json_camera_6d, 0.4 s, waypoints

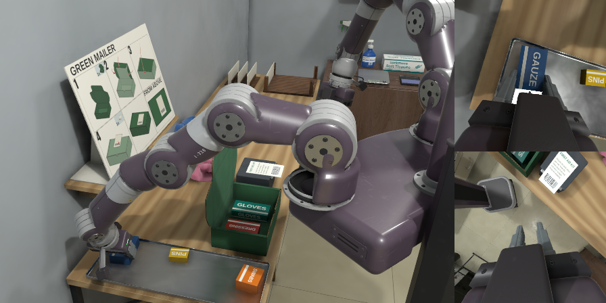R 307 -84 1377, -21 92 34, -57 -40 72, 28. L -281 265 1186, 8 47 88, 99 7 -13, 54. Base. Camera 841, 0 -87 -49
{"right": {"position": [0.307, -0.084, 1.377], "rotation": [-0.791, 0.041, -0.610, -0.573, -0.400, 0.716], "gripper": 0.028}, "left": {"position": [-0.281, 0.265, 1.186], "rotation": [0.122, -0.880, 0.459, 0.989, 0.071, -0.127], "gripper": 0.054}, "base": [0.000, 0.000, 0.000]}

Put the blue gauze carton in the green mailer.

{"right": {"position": [0.307, -0.084, 1.377], "rotation": [-0.791, 0.040, -0.611, -0.573, -0.400, 0.716], "gripper": 0.028}, "left": {"position": [-0.281, 0.256, 1.181], "rotation": [0.134, -0.875, 0.466, 0.988, 0.081, -0.131], "gripper": 0.046}, "base": [0.000, 0.000, 0.000]}
